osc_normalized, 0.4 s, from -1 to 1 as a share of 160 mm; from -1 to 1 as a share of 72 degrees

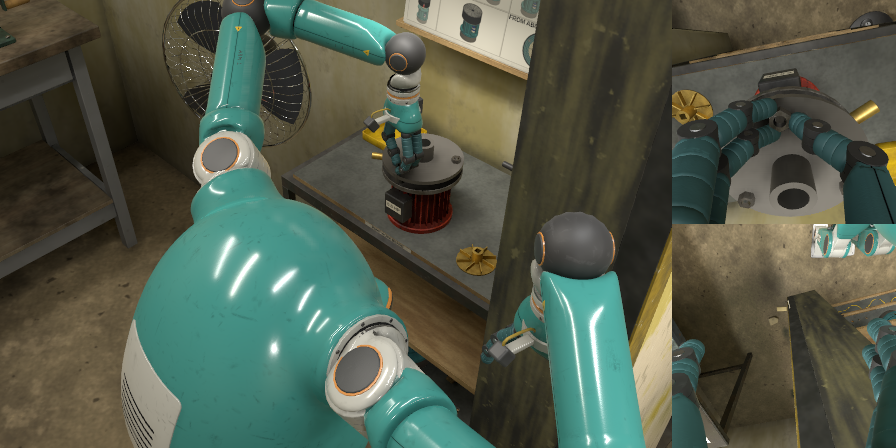R 182 -344 301, 0 0 -100, 0 100 0, 126, tips 0 -75 146, 12 74 147, -12 74 147. L 412 246 179, 0 0 -100, 2 100 0, 7, tips 0 12 145, 12 -14 147, -12 -10 147. Base. Camera -272 -660 1024, 38 64 -66, 85 -53 -3

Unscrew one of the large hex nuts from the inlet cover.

[0.000, 0.000, 0.000, 0.000, 0.000, 0.000, -1.00, 0.000, 0.000, 0.000, 0.000, 0.000, 0.000, 0.000, 0.000, 0.000, 0.005, -0.003, 0.083, 0.000, 0.001, -0.030, 1.00, 0.000, 0.002, -0.001, 0.000, 0.004, -0.006, 0.000, 0.006, -0.002, 0.000, 0.000, 0.000]
